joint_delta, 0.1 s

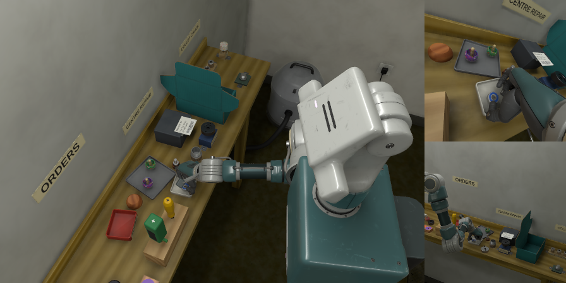R joints -18 22 2 103 -5 -56 67, 406 -332 20, 15 14 -98, 64 -77 -1, 22, tips 17 21 106, 17 72 107, 6 43 74, -10 40 66, -21 39 60. Torso joints 915. Base. Camera 221 311 1185, 8 -59 -81, -99 -12 0

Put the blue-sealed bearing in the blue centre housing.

R494494498507493498502501t500501500i500500500m500500500r500500500l500500500
